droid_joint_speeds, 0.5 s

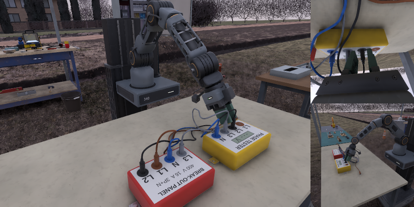R joints 7 41 84 24 27 -40, 681 -40 936, 51 12 -85, -24 97 0, 27. Torso joints 485. Base. Camera 995 -531 1231, -76 50 -40, 56 83 -3

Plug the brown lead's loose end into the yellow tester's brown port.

[0.03, -0.14, -0.05, -0.13, 0.44, 0.58, 0.72, 0.000, 0.000, 0.000, 0.000]
